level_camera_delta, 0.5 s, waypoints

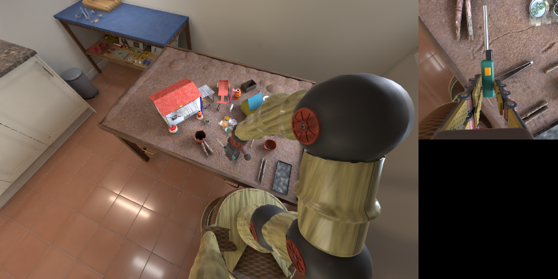R 127 800 324, -2 100 6, 81 -2 59, 23. Base. Head 4 62. Camera 933, 0 88 47, 100 0 0

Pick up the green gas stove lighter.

R411566499501512503491 B500500500 E500499
